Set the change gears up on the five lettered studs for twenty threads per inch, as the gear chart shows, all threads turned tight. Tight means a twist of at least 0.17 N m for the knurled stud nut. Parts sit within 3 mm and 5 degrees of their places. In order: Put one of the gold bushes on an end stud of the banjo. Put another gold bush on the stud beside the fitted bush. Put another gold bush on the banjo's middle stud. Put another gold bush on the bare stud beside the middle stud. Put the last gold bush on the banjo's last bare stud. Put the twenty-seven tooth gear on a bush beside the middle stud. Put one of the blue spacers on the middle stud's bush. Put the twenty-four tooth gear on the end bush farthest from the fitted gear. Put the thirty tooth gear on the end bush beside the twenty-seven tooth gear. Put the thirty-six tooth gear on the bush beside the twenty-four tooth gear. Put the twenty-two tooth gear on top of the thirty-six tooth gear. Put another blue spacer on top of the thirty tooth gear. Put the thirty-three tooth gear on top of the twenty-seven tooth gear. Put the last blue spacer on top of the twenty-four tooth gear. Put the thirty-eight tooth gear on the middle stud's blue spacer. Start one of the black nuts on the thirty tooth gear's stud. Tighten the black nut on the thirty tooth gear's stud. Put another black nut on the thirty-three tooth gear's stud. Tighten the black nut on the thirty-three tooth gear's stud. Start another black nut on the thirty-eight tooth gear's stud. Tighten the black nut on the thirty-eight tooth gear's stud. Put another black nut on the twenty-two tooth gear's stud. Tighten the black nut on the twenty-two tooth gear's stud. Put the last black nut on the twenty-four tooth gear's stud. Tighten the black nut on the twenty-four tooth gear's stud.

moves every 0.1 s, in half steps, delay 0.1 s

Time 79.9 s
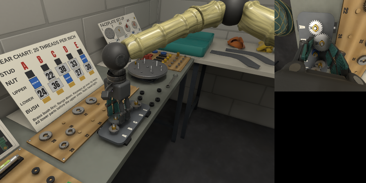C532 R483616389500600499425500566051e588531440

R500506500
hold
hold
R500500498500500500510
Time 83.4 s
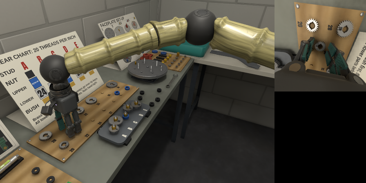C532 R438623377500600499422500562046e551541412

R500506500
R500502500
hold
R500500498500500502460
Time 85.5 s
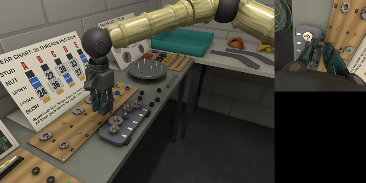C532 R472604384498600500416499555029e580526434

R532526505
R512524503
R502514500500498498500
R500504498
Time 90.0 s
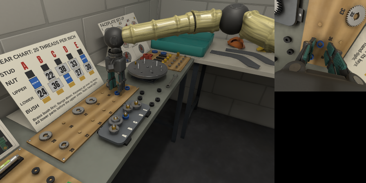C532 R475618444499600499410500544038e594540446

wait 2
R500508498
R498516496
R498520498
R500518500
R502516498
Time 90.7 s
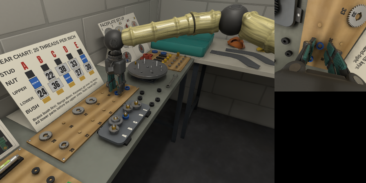C532 R475621444499600499410500544038e594541445

R500512498
hold
hold
R500500500500500500462
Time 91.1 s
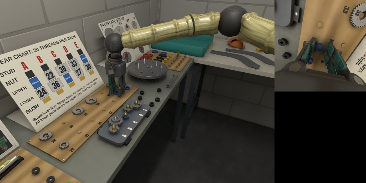C532 R475623444499600499410500544038e593542445

hold
hold
hold
hold
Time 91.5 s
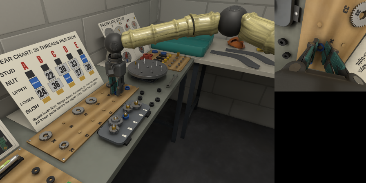C532 R475623444499600499410500544022e593542445

hold
R502480498e504498502
R502458496
R509436488500502500500
R517424475500508500500e522458503
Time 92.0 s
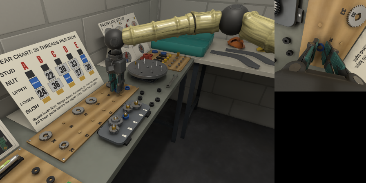C532 R476618444499600499410500544022e594541446

R532430453500512500500e534460508
R547446438500516498500e540464510
R555470428500518498500e540470510
R555488424498518498500e540478510
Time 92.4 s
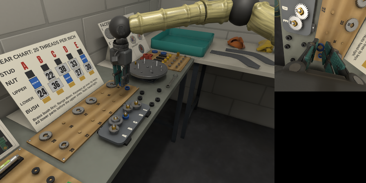C532 R484604432499600500415499553022e601532447

R555500424498518498500e536486510
R553506430498516498500e532492509
R543514442498514500500e522498507
R532522457498512500500e514502505
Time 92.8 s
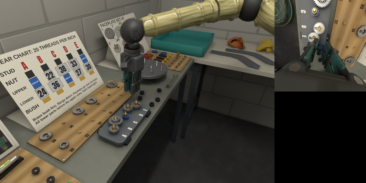C532 R497605415499600500423499564022e611528450

R517526475e506510504
R506522490500502498500
R502514498500502498500
R500504498
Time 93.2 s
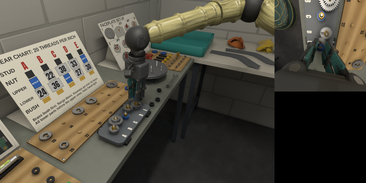C532 R499609412500600500425500567022e611529450

hold
hold
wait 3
R500504500
R498510500
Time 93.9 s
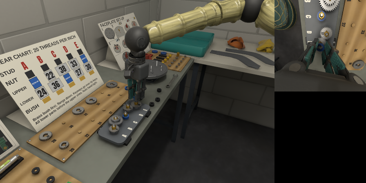C532 R499610412500600500426500567022e611529450

R498520500
R500526500
R500522498
R500514498
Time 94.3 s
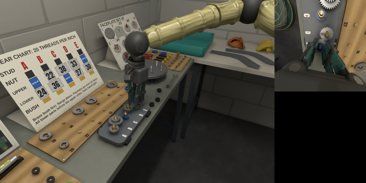C532 R499614412500600500426500567022e610531450

hold
hold
hold
R500500500500500500510
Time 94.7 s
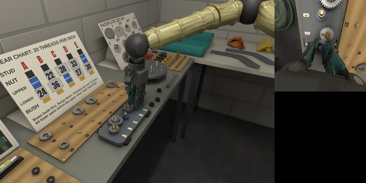C532 R499615412500600500426500567022e610531450

R500500500500500500509
hold
hold
R498488498
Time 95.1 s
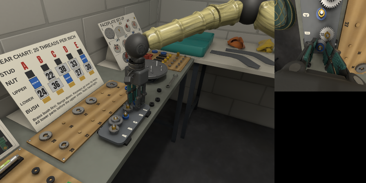C532 R499615412500600499426500567031e610531450

R496470500500498500500e504494500
R480456505500498500531e492492496
R451454512
R425462519500498500500
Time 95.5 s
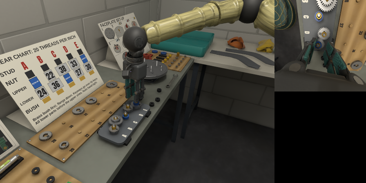C532 R494607414499600499425500566052e607529449

R411476524e429496471
R405488526e423510468
R403496528e420516464
R403504528502498502500e418516460
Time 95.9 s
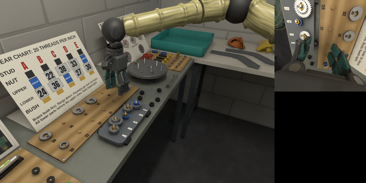C532 R476603419500600499424501565062e595529444

R403510526e418524458
R409520524502498502500e420530456
R417534524e424534455
R435544519502498502500e442538463
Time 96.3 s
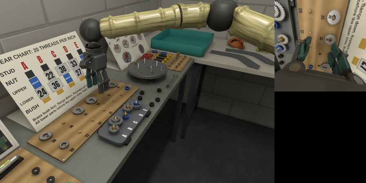C532 R453608426500600498423501564062e572536431

R459548512
R480544507
R492534502
R498522498
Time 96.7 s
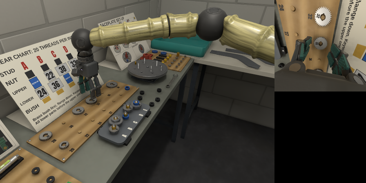C532 R447617427500600499423500564062e566542428

R500508500
hold
hold
hold
hold
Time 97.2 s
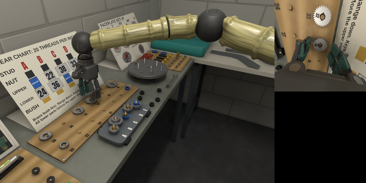C532 R447618427499600499423500564062e566543428

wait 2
R500508500
R502518500500498500500
R502520500
R500516500
R500514498e498516502
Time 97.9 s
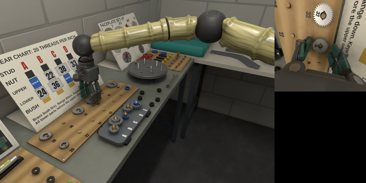C532 R447621428499600499422500563062e566544428

R500510498e498514502
R500506500
hold
R500500498500500500460
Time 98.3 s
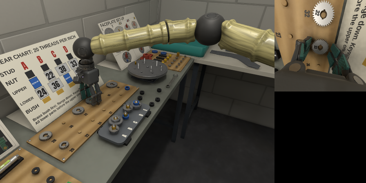C532 R447624428499600499422500563062e566546428

R500500498500500500460
R500500500500500500460
R500498500500500500460
R500498500500500500490
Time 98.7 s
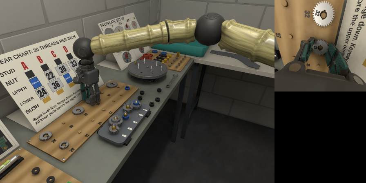C532 R447624427499600499422500563047e566546428

R500498498500500500490
R500498500500500500490
R500498500
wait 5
R500498498
hold
hold
hold
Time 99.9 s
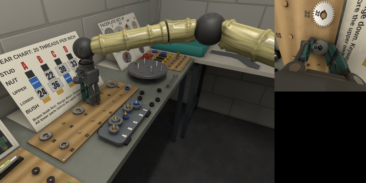C532 R447624427499600499422500563046e566546428

R502478500
R504456498
R512436493500498500500
R527428485e527458515
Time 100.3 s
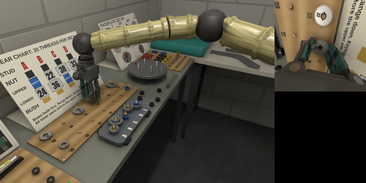C532 R448616427499600499422500563046e568541429

R547432476e547458528
R565446469e558458535
R578464461500498498500e566464537
R584480458e566474537
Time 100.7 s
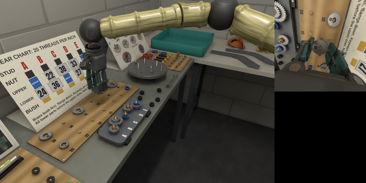C532 R459604421498600500422499562046e577533434

R586492458498498498500e568484537
R586498458e567486533
R582502460498498498500e561490529
R574508461e555494525
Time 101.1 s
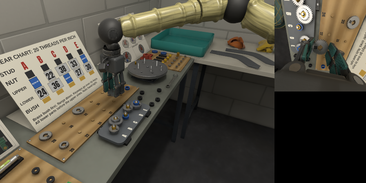C532 R478603412499600500421499561046e592528442

R559518469e539500518
R543524478e527506513
R525524489
R508522494
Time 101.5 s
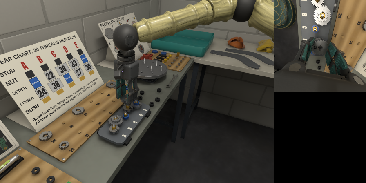C532 R490607406499600500420500560046e602528447

R502512498500498500500
hold
hold
hold
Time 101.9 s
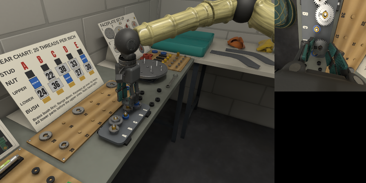C532 R491609406499600500420500560046e602529447

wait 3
R500504500
R498510500
R498520500
R500528500500502500500
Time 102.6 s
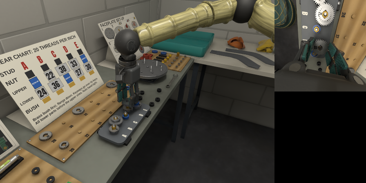C532 R490611406499600500420500560046e601530447

R500524500
R500512500e500510502
Re500510502
hold
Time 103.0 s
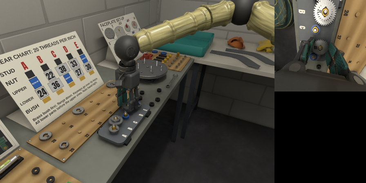C532 R490615406499600500420500561046e601532447

hold
R500500498500500500510
R500500498500500500508
hold
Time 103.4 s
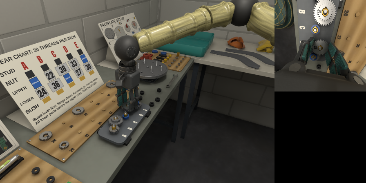C532 R490615406499600500420500561050e601532447

R500500500
R500498500
R500480502500498500500
R500462508500492500481
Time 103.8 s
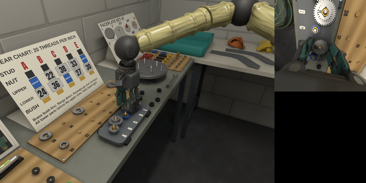C532 R490614406499600500420500560055e601531447

R499454532500484500500
R497456558500474500500e520494507
R494468578500458500500e524508511
R494482588500444500500e516512509
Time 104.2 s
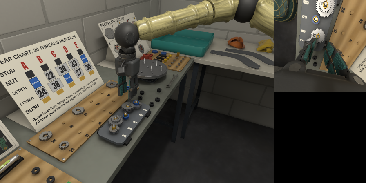C532 R490605415499600500411499546036e604529448

R494494594500434500500e514516509
R494498594500430500500e512520509
R494506594502428500500e508526508
R494514592502428500500e502528506
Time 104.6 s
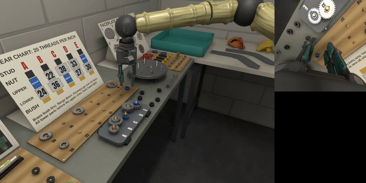C532 R488604439499600499400499490036e608534450

R494526582502430500500e500526504
R495536568502436502500e498528504
R496542548502448502500e496530504
R497544526502460500500
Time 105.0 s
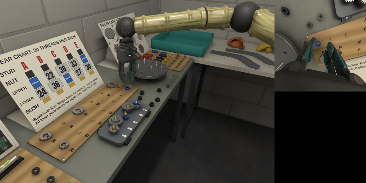C532 R487610454499600499414499449036e607539451

R498538510502476500500
R500524502502488500500
R500510498
hold
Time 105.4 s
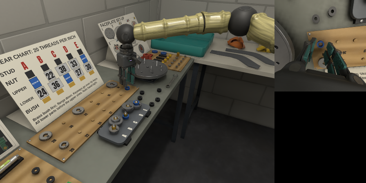C532 R487617456500600500424500435036e606543451

R500500498
hold
hold
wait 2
R498508500
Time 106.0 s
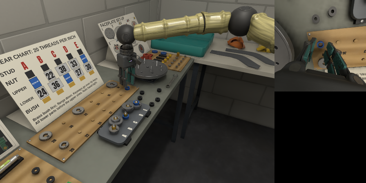C532 R487618456500600500423500436036e606543451

R498516500
R500522498
R500520498
R500514500
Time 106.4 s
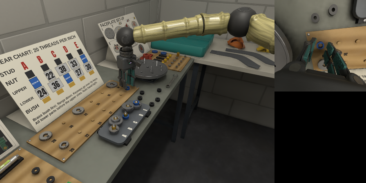C532 R487621456500600500423500436036e606544451

R500508500e502514502
R500504498e504512502
Re500500500
hold
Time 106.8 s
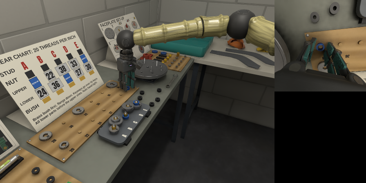C532 R487623456500600500423499436036e606546451

R500500498500500500464
R500500500
hold
hold
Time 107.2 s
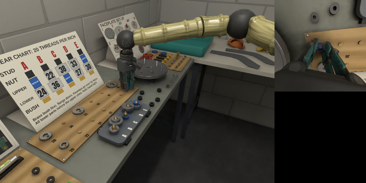C532 R487623456499600500423499436023e606546451

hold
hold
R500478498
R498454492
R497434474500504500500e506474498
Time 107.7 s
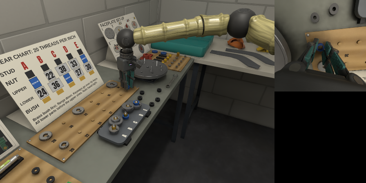C532 R487619456499600500423499436023e606543451

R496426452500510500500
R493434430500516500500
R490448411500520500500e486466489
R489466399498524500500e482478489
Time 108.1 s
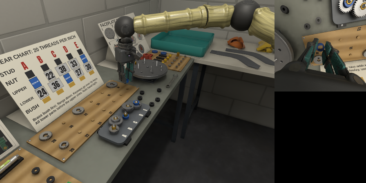C532 R486606444499600500418499443024e606538450

R489478395498528500500e477478487
R489488393498530498500e473480485
R489492393500530498500e471486485
R489498393500530500500e467486482
